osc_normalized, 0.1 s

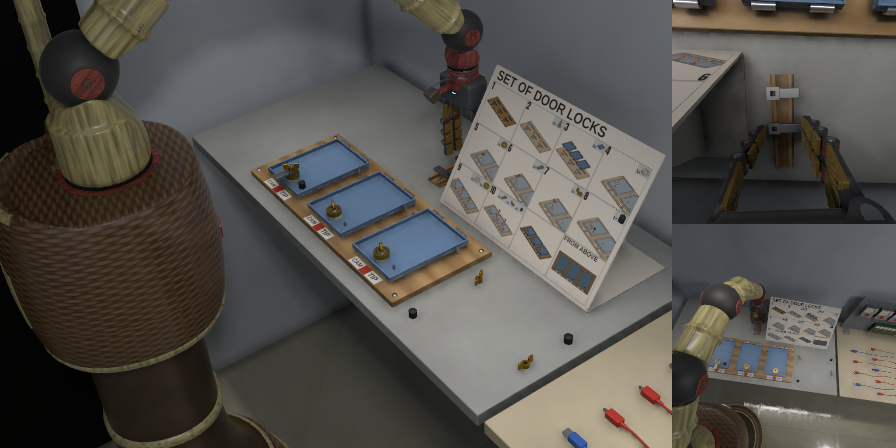R 752 82 865, 0 0 -100, -31 95 0, 58. Base. Camera 86 -1443 1959, 19 77 -61, 95 -31 -10

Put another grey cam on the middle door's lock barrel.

[-0.001, 0.002, -0.020, 0.000, 0.000, 0.000, 0.12, 0.000, 0.000, 0.000]
